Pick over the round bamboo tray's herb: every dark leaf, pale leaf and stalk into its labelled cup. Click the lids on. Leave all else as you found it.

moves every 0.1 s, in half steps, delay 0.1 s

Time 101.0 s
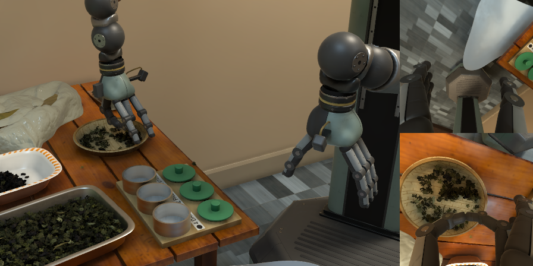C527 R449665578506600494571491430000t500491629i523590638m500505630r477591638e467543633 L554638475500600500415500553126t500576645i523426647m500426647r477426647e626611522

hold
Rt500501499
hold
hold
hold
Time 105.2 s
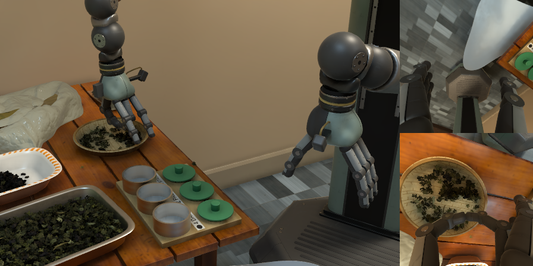C527 R449665578506600494571491430000t500490629i523590638m500505630r477591638e467543633 L554638475500600500415500553126t500576645i523426647m500426647r477426647e626611522

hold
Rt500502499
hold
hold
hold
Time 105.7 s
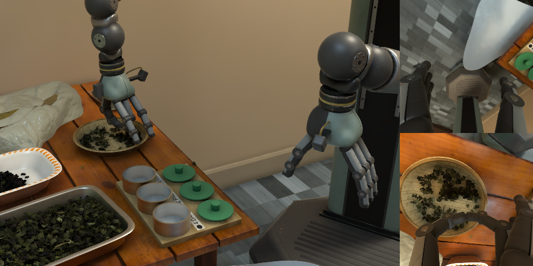C527 R449665578506600494571491430000t500490629i523590638m500505630r477591638e467543633 L554638475500600500415500553126t500576645i523426647m500426647r477426647e626611522

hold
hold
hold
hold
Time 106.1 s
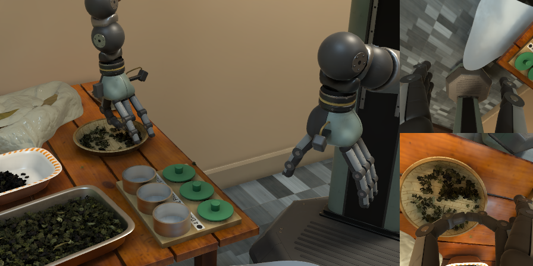C527 R449665578506600494571491430000t500491629i523590638m500505630r477591638e467543633 L554638475500600500415500553126t500576645i523426647m500426647r477426647e626611522

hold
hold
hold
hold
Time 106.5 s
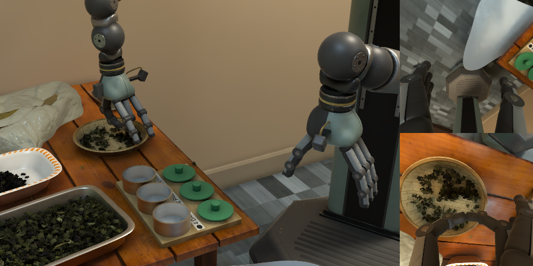C527 R449665578506600494571491430000t500491629i523590638m500505630r477591638e467543633 L554638475500600500415500553126t500576645i523426647m500426647r477426647e626611522

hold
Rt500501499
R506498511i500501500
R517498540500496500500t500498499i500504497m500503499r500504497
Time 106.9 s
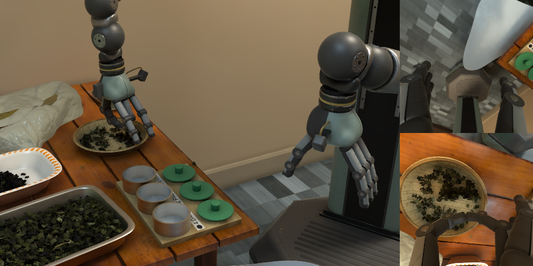C527 R449665578506600494571491430000t500491629i523590638m500505630r477591638e467543633 L554638475500600500415500553126t500576645i523426647m500426647r477426647e626611522

R525498568500492500500t500493500i500508495m500509500r500509493
R527496574500490500500t500491501i500510493m500512500r500511491
R525496563499492499500t500492501i500508493
R515498536t500496500r500505496
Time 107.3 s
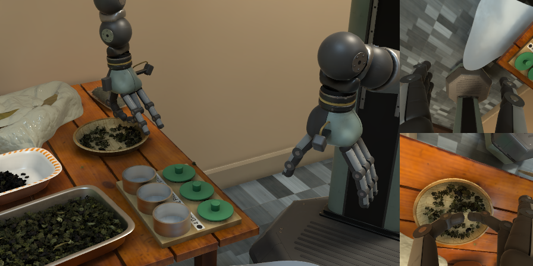C527 R453665590506600495574492434008t500486629i523598633m500512630r477597633e469536639 L554637475500600500415500553126t500576645i523426647m500426647r477426647e626611522

Rt500498500i500503498m500502501
Ri500502498m500499500
Ri500504496m500499500
Ri500502498
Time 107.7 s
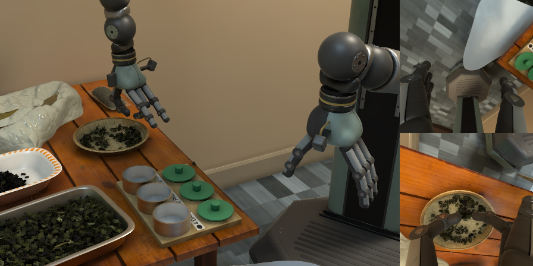C527 R454665594507600494576491435017t500482629i523601631m500517631r477603629e470534641 L554638475500600500415500553126t500576645i523426647m500426647r477426647e626611522

Rt500501500
hold
hold
hold
